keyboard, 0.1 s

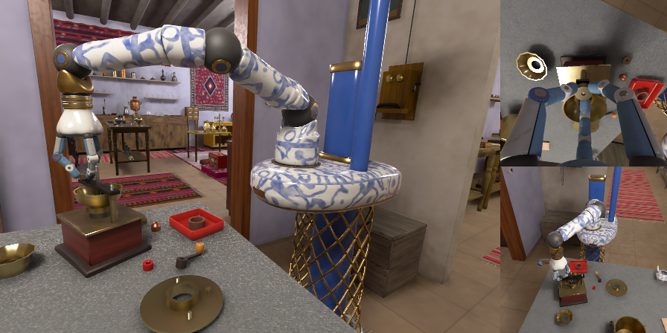R -390 166 618, 2 100 -1, 93 -1 36, 20, tips 0 -18 146, 16 7 146, -14 12 146. Base. Camera 1140, 1 22 98, 100 -4 0

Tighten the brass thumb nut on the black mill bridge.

> e2 x14 thumb 0 -9 5 index 12 5 7 middle -11 9 7
